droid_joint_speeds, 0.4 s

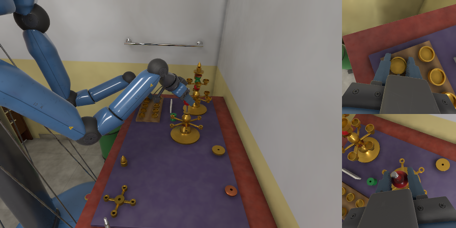R joints -20 28 100 1 -86 0, 668 2 208, 63 24 -74, 36 -93 0, 36. L joints 12 0 108 -22 -72 32, 529 396 46, 48 47 -74, 70 -71 0, 35. Torso joints 645. Base. Camera 430 -691 596, 19 82 -54, 98 -21 2

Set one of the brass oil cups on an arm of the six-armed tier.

[0.00, -0.11, -0.11, 0.00, 0.22, 0.00, 0.99, 0.00, 0.00, 0.00, 0.00, 0.00, 0.00, 1.00, 0.000, 0.000, 0.000, 0.000]
